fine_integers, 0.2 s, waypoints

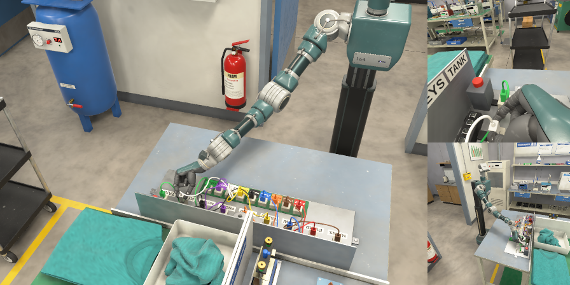R 726 -545 863, 67 -1 -74, -7 -100 -4, 5, tips 15 32 124, 17 59 126, 7 45 63, -10 43 56, -22 41 51. Base. Camera 1560 -55 2003, -68 -28 -68, -34 94 -5
72597,-54540,86281,-29152,1248,-11204,537,1531,3157,12393,1698,5906,12561,677,4482,6304,-1010,4306,5569,-2187,4149,5109,0,0,0

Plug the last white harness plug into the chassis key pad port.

72472,-54496,85867,-29165,1247,-11156,0,1676,4538,11984,1860,4449,12048,673,4486,6298,-1023,4335,5543,-2147,4148,5113,2,-19,1
